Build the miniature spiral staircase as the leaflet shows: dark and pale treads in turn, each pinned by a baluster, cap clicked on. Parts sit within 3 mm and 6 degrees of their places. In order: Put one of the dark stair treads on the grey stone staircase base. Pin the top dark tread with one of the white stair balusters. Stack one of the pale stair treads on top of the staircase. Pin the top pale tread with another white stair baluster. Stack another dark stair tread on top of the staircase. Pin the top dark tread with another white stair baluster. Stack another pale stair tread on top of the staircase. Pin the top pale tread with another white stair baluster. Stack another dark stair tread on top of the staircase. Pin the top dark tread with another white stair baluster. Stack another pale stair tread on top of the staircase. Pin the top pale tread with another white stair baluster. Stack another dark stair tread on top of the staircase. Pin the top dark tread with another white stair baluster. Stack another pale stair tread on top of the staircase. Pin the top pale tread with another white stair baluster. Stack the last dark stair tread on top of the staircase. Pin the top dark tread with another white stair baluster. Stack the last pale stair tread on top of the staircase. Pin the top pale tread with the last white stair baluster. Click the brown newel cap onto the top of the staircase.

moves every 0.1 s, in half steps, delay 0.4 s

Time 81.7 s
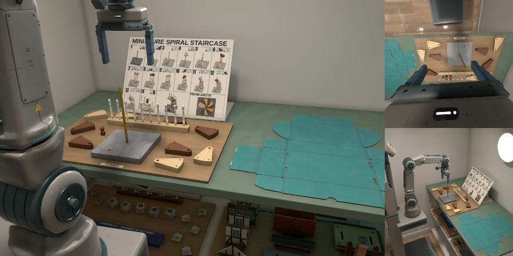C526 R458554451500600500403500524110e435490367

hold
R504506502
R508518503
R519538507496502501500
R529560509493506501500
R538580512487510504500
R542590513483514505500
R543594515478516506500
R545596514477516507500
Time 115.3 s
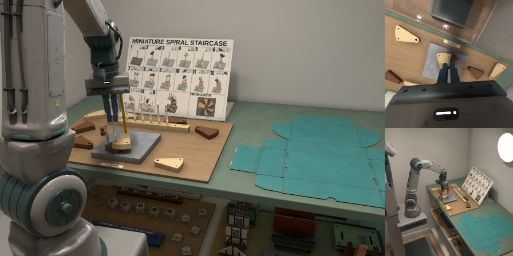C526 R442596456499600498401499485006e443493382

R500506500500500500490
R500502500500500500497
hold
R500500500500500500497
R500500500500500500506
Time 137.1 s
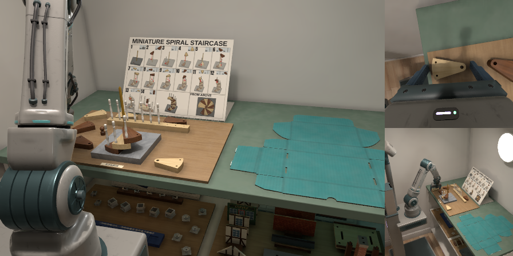C526 R385624475462591515537500593104e434506413

R500496500500500500490
R500486500500500500490
R503472500
R510446505500494500500
R519424509500488500500
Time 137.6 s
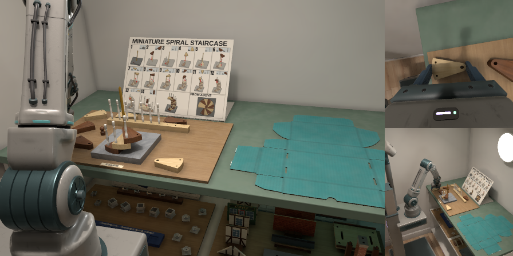C526 R385624475462591515537500593080e434506413

R532412514500474500500
R542410516500462500500
R551414518500454500500
R557418516499450501500
R563422513499448501500
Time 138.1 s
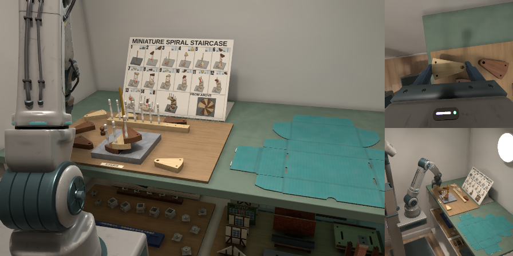C526 R387611476462591513532500595080e434502407

R567428512500448500500
R572432508500448500500
R578436505500448500500
R583442503499448501500
R588448499497448500500
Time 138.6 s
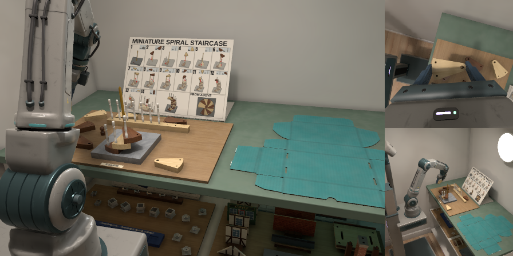C526 R402590479460591496489500599080e441501403

R591456493499448499500
R594464488500448500500e535512512
R599474481500450500500
R603484477500454500500
R596494472499464499500
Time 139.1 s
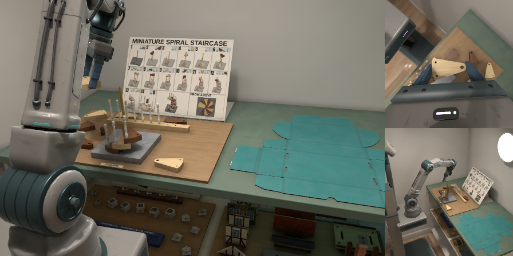C526 R423574480466591478445500584080e447503407

R587504468499476499500
R564510472499486499500
R538510479
R516506491
hold
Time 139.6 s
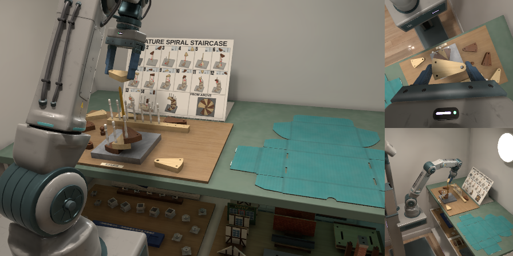C526 R448569474477591467418500557080e455505407

hold
hold
R493500490
R487502480
R484506477
R487512480
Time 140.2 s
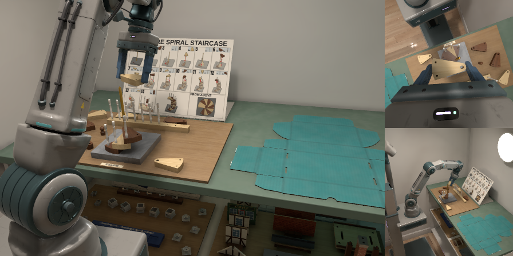C526 R455571470479591465415500553080e457504405

R494516487
R497516494
R499516499
R500520500
R499536501
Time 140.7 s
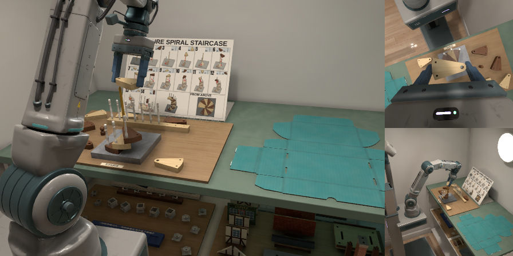C526 R452573466479591465415500553080e456502401

R499552501
R499568501
R497580500
R497586500
R497584500e521522524
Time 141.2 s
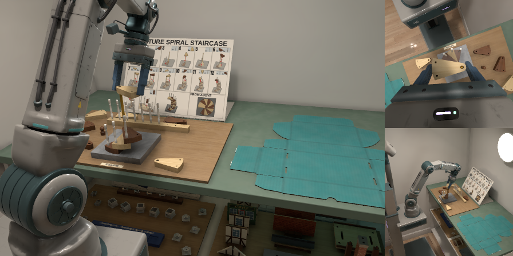C526 R452580465479591465415501553080e456502402

R497570500
R497554500
R497534500
R497518500
hold
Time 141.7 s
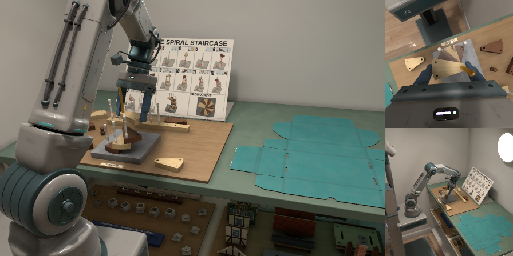C526 R452600465479591465416501554080e459506407

R497502500
hold
hold
R497500500500498500513
hold
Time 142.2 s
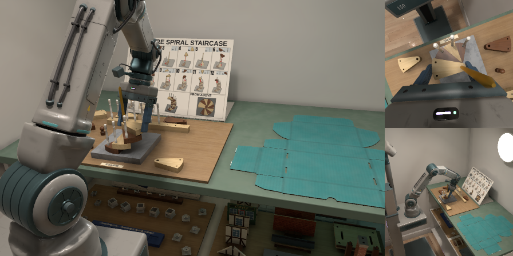C526 R452606465479591466416500554080e461509410

R500500500
hold
R503498500
R504486504
R507472510
R513460520503494500500
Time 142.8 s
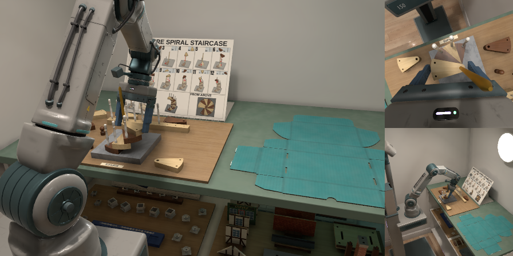C526 R452606465479591465415500553093e461509410

R517456531504486499500
R523464544512466495500
R526478552517450492496
R527492559522438494500
R528500564524436497470
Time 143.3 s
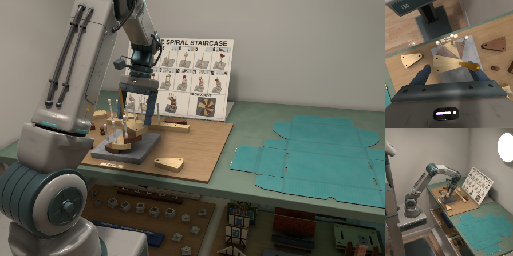C526 R454600468480592466414500550093e461509410

R529504565526434498500
R526504565527434500469
R524504565527434503500
R521504565524438505493
R524508562519448507500
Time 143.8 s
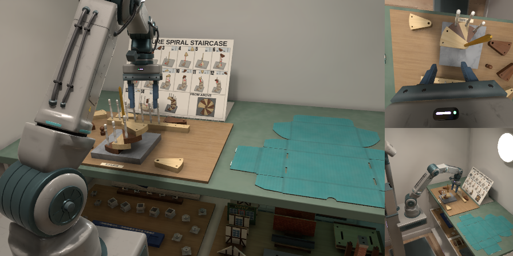C526 R461596483498597477400499505059e461511413

R520512555514462506500e533530519
R512522535508480503500
R505532514504492502500
R500534503
R500530500
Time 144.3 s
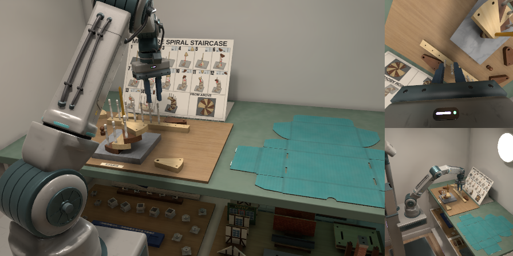C526 R467597498502600496410500456023e466515416

R500516500
hold
hold
R500500500
R500500500500500500483
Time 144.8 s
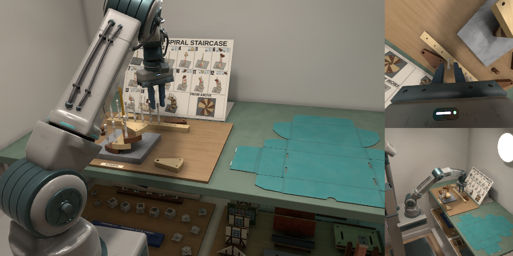C526 R469605502500600500415500448023e470520419

hold
hold
hold
R500498500
R500490500500500500497
R500480500
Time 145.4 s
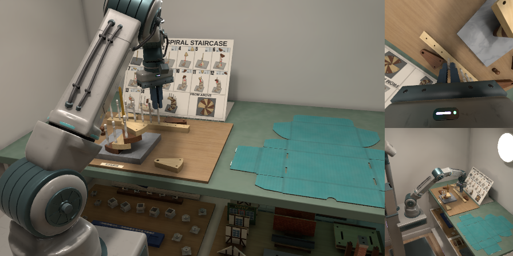C526 R468605502500600500415500448006e470520419

R500470497
R499464493500498500506
R494458473499488501500
R490454450499474501500
R488452433500460500500
R484454426500448500500
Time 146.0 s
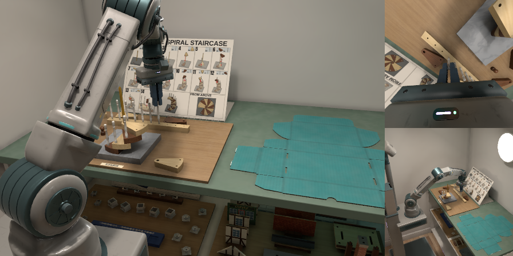C526 R468602502500600500415501448006e469518418

R483458424499442501500
R483458421499440501500
R484458420500440500500
R483458421500442500500e476462422
R484462426499448501500
